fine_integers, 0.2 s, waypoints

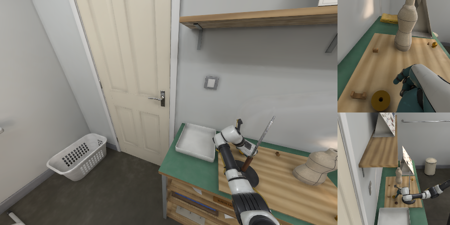R 514 -572 60, 36 -35 -87, -70 -72 0, 44, tips 15 6 124, 15 87 126, 6 43 74, -10 40 66, -21 39 59. Base. Camera 123 -20 612, 85 -15 -51, -17 -99 1
51419,-57225,5974,26485,-10792,7121,4406,1516,633,12440,1522,8742,12551,590,4337,7413,-987,4001,6600,-2138,3916,5933,0,0,0

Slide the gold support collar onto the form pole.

52323,-57965,4260,26490,-10785,7127,4434,1523,549,12420,1526,8747,12553,592,4345,7383,-990,4006,6568,-2109,3919,5936,0,0,0
